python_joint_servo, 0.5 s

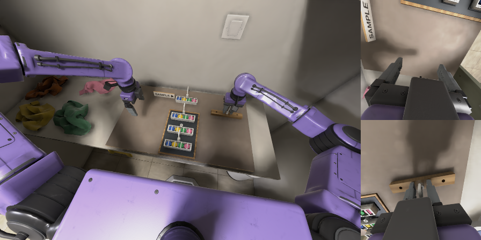R joints 79 41 92 86 -66 -102 78, 558 -201 58, 0 0 -100, -2 -100 0, 30. L joints 148 41 19 114 -39 -67 -37, 460 282 140, 0 0 -100, -100 2 0, 94. Torso joints 778. Base. Head 9 59. Camera 117 10 629, 51 8 -86, 15 -99 0
right.servo_j([1.387, 0.724, 1.609, 1.507, -1.144, -1.785, 1.363])
right.gripper.move(0.030)
left.servo_j([2.585, 0.723, 0.329, 1.989, -0.684, -1.161, -0.645])
left.gripper.move(0.094)
torso.move(0.778)
base.move(0.000, 0.000, 0.000)
head.move(0.151, 1.030)

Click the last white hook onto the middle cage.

right.servo_j([1.394, 0.725, 1.606, 1.509, -1.136, -1.789, 1.365])
right.gripper.move(0.000)
left.servo_j([2.587, 0.723, 0.329, 1.989, -0.682, -1.163, -0.645])
head.move(0.152, 1.029)
